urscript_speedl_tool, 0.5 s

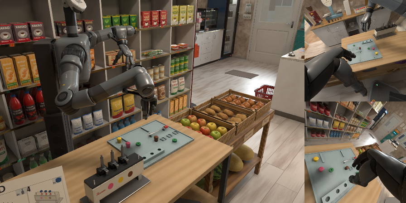R -26 526 1061, -2 100 2, 25 -1 97, 29, tips 17 24 124, 26 70 124, 6 70 124, -13 40 66. L -194 396 1465, -34 92 -18, -80 -19 56, 96, tips 17 13 122, 29 -106 123, 6 -107 125, -18 -107 121. Base. Camera 1616, 0 40 92, 100 0 0

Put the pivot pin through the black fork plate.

speedl(in_tool([-0.042, 0.211, 0.066, 0.02, 0.00, -0.72]), a=5) # right
rq_move(179) # right
set_thumb([0.000, 0.000, 0.000]) # right
set_index([0.000, 0.000, 0.000]) # right
set_middle([0.000, 0.000, 0.000]) # right
set_ring([0.000, 0.000, 0.000]) # right
speedl(in_tool([0.000, 0.000, 0.000, 0.00, 0.00, 0.00]), a=5) # left
rq_move(0) # left
set_thumb([0.000, 0.000, 0.000]) # left
set_index([0.000, 0.000, 0.000]) # left
set_middle([0.000, 0.000, 0.000]) # left
set_ring([0.000, 0.000, 0.000]) # left
set_base([0.000, 0.000, 0.000])
